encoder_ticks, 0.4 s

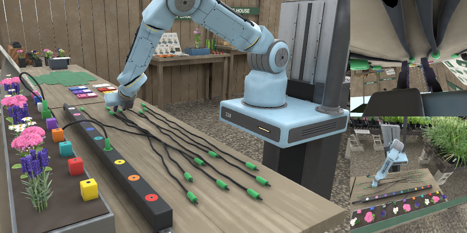R joints -4 58 -35 110 -64 19 -48, 500 -307 21, -4 -69 -72, 100 -6 0, 24. Torso joints 516. Base. Camera 886 800 352, -47 -83 -30, -87 49 0
2001,2703,1646,3303,1318,2259,1504,24,516,0,0,2048

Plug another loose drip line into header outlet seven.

2017,2631,1670,3312,1323,2314,1424,24,516,0,0,2048
